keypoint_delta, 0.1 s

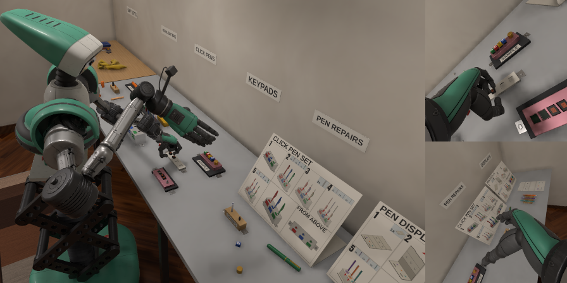R -4 511 884, 50 59 64, 67 20 -71, 96, tips 15 -12 123, 21 106 124, 4 106 125, -13 107 122, -28 104 102. L -149 871 1198, -1 100 1, -86 -1 -50, 14, tips 17 -27 106, 17 -68 107, 6 -44 74, -10 -40 66, -22 -40 59. Base. Camera 919, 3 54 84, 100 -6 0

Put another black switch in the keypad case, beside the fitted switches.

R500500500 L506513534496501497504501501t500500500i500500500m500500500r500500500l501501501 B500500500
